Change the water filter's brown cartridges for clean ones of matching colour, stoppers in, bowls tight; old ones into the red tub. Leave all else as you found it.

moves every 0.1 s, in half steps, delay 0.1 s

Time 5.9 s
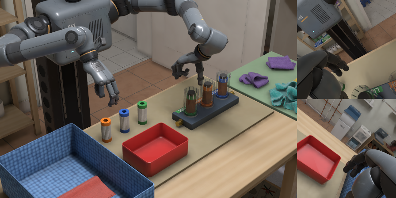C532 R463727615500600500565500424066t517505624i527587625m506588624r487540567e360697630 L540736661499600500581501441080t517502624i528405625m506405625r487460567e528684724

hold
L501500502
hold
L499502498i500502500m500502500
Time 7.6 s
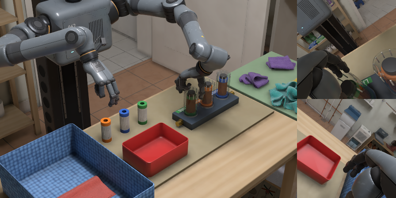C532 R463727615500600500565500424066t517505624i527587625m506588624r487540567e360697630 L542750660500600500579500438069t517496624i527411625m506410624r487460567e527691722

Lt500495500i500505500m500505500
Lt500495500i500505500m500505500
Li500505500m500505500
Lt500501500i500505500m500505500
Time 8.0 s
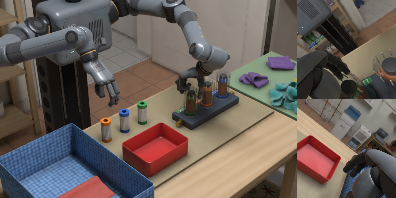C532 R463727615500600500565500424066t517505624i527587625m506588624r487540567e360697630 L542750660500600500579500438056t517490623i527418625m506417625r487460567e527691722

L500500500502500499500i500505500m500501500
Lt500493500i500502500m500502500
Lt501477498i499509499m500509498r500500498
Lt503464492i499517497m500517495r500500497
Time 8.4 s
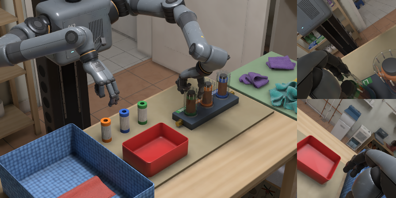C532 R463727615500600500565500424066t517505624i527587625m506588624r487540567e360697630 L542750660500600501579500438053t517490624i526421625m506419625r487460567e527691721

Lt504461490i498520496m500519495r500500497
Lt504461489i498522495m500521494r500500497
Lr500500497
Lr500500497
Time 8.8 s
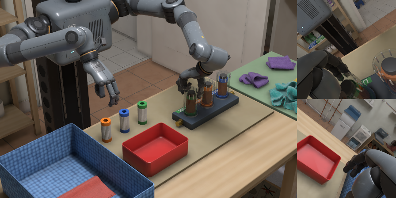C532 R463727615500600500565500424066t517505624i527587625m506588624r487540567e360697630 L543750660500600501579500438049t516486624i526421625m506420624r487460563e527691721

Lr500500497
hold
L499498503500498500500r500499497
L499498503500480500500e507490508
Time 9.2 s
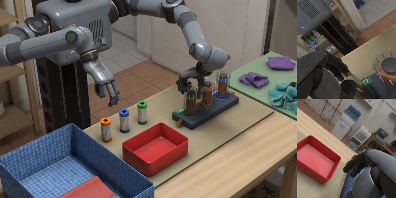C532 R463727615500600500565500424066t517505624i527587625m506588624r487540567e360697630 L543750660500600501579500438049t516486624i526422625m506421624r487460559e527691721

L500498500500458500500
L498498501498430501500r500499499
L497498499498408501500
L499498498501400502500t509460489r500498499
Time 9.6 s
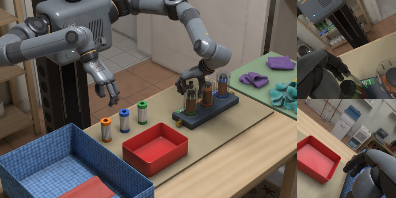C532 R464727615500600500565500424066t517505624i527587625m506588624r487540567e360697630 L543750661501600501590499457049t513486623i526422624m506420624r487459557e531689727

L500498500500398500500
L500498500498398501500
L501498502498398501500e518460596
L501498502500398500500
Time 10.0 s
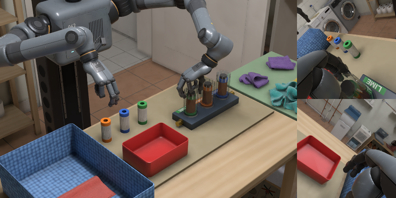C532 R463727615500600500565500424066t517505624i527587625m506588624r487540567e360697630 L542750660501600501595499530049t516487624i526422624m506421624r486457556e539684747

L501498504500400500500e493444576
L501498504497410499500
L501498504499418498500e474432532
R501498502 L500500504500428500500
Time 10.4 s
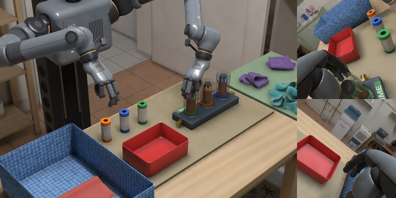C532 R463727615500600500565500424066t517505624i527587625m506588624r487540567e360697630 L542750660500600501542499591049t516487624i526422624m506421624r486457556e538673762

L500500504500446500500
R501500502 L500500504500460500500e454430475
L500500506501464497500e448432466
L501500508501466497500e464456479
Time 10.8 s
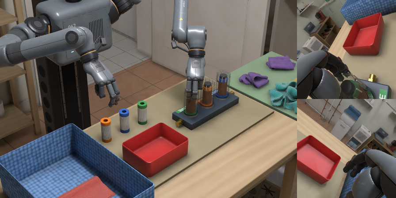C532 R464727615500600500565500424066t517505624i527587625m506588624r487540567e360697630 L542750660498600500499500600049t516486624i526422624m506421624r486457556e530658761

L498500507502468499500e495492504
L498500507502458499500e523526526
L498500507501436497500e540552532
L498500505499420498500e541560517
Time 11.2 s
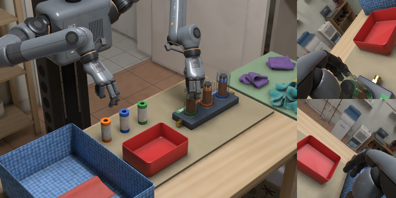C532 R464727615500600500565500424066t517505624i527587625m506588624r487540567e360697630 L542750660499600500472499596049t515486624i526421624m506420624r486457556e528655760

L500498504499408498500e530552489
R496498501 L500498504501402497500
R496498501 L499498503502400499500
R496498501 L499498503502398499500
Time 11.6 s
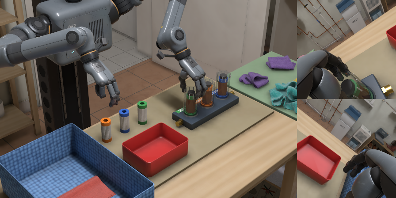C532 R464727615500600500565500424066t517505624i527587625m506588624r487540567e360697630 L542750660499600499418500557049t517485624i527421625m506420624r486457556e534665758

L500498504504398499500e471496408
L500498504504398499500
L499498503504398499500
L500498504504400499500e463516420
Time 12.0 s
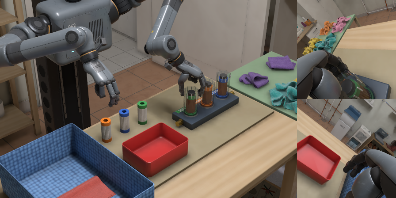C532 R463727615500600500565500424066t517505624i527587625m506588624r487540567e360697630 L542750660499600498401499484049t518486624i527421624m506420624r486457556e529664740

L500496504504400499500e459516426
L499496503502402499500
L499494503502416499500e478528453
L500494504502436499500e472512461
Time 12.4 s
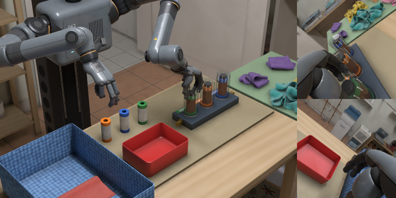C532 R463727615500600500565500424066t517505624i527587625m506588624r487540567e360697630 L542750660500600499439500420049t519486624i526421624m506421624r486457556e522669724

L499494503502464499500
L497494503
Lt502461488
hold
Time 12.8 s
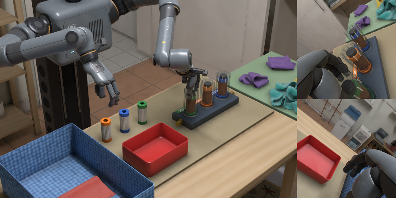C532 R464727615500600500565500424066t517505624i527587625m506588624r487540567e360697630 L542750660500600500467500406049t519486624i526421625m506421624r486457556e518672719

Lt501470493i499517497m500515496
Lt500489499i500505499m500505499
L499492503t501500500i500499500m500499500
Lt500501500i500498500m500499500
L498490501t500501500i500498500m500498500
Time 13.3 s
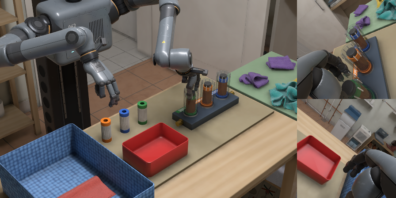C532 R464727615500600500565500424066t517505624i527587625m506588624r487540567e360697630 L542749660500600500466500406053t519489624i527420625m506420625r486457556e518671719

Lt500501500i500498500m500498500
L501496502500504500500t499505499i500495500m500495500r500501502
L501498502500522500500t499508499i501490500m500491500r500502505
L500498500500544500500t498505500i501493500m500493500r500503506e503476520
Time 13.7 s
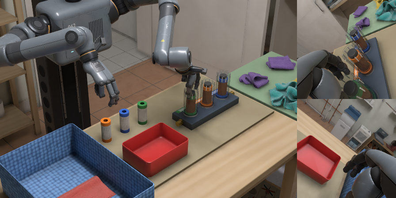C532 R463727615500600500565500424066t517505624i527587625m506588624r487540567e360697630 L542748660500600500463500407061t519492624i527415625m506416625r486457557e518671719

L500500500498570501500i500498500m500497500r500502507
L501500502498590501500t499499500r500501505e516458552
L501500504500598500500
L501498502500600500500r500500502
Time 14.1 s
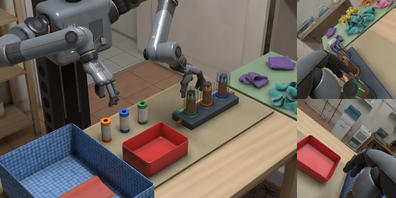C532 R463727615500600500565500424066t517505624i527587625m506588624r487540567e360697630 L542748660500600500419500442068t517496624i527411625m506411625r487460565e520664727

L500500500498600501500e530476578
L500500500498600501500
L498500501498602501500
L498500501498600501500e545524594
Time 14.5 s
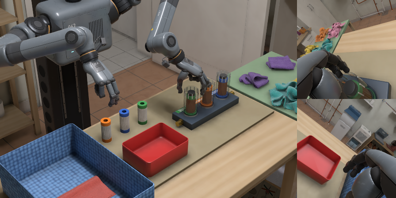C532 R463727615500600500565500424066t517505624i527587625m506588624r487540567e360697630 L542748660500600500401500515068t517495623i527411625m506411625r487460567e526659743

L500500500498600501500
L502500499499598503500e534540583
L504500499499594503500
L506500500498588501500
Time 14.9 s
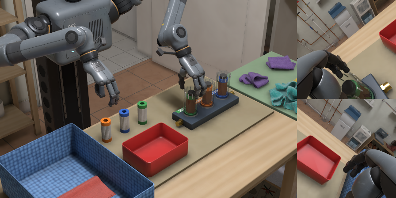C532 R463727615500600500565500424066t517505624i527587625m506588624r487540567e360697630 L542748660500600501432499573068t517495623i527411625m506411625r487460567e535665762

L504498500498578501500
L504500499498568501500
L506498498500562500500e509520501
L504500499500562500500e522550502
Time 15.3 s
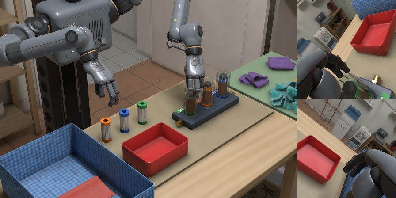C532 R463727615500600500565500424066t517505624i527587625m506588624r487540567e360697630 L542748660500600500491500600068t517495623i527411625m506411625r487460567e536667768

L502500499500568500500e527568498
L503500503500572500500e525572488
L501500504500580500500
R500500500 L500500500500592500500
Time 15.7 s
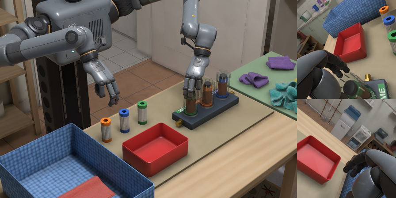C532 R464727615500600500565500424066t517505624i527587625m506588624r487540567e360697630 L543748660500600500542500591068t517495623i527411625m506411625r487460567e541680767

L499500496500600500500
L499500498500602500500e492536407
L499500498502602499500
R498500501 L501500497501602497500
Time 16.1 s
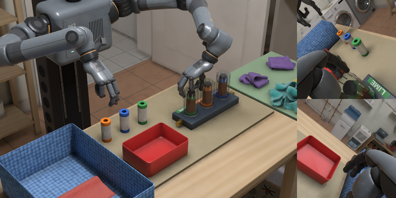C532 R464727615500600500565500424066t517505624i527587625m506588624r487540567e360697630 L543748660499600500592501538068t517495623i527411625m506411625r487460567e542690752

R498500501 L500502500501602497500e458510396
L500500500501600497500
L502498499503592497500
L502498499503576497500e457498437
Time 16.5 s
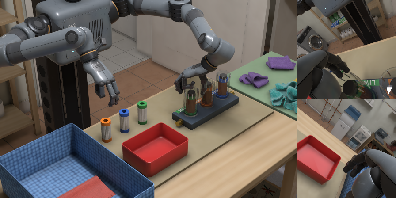C532 R463727615500600500565500424066t517505624i527587625m506588624r487540567e360697630 L543749660499600499593501465068t517495623i527411625m506411625r487460567e534694731

L502498499503548497500
L500496500500520496500
L501498502
hold
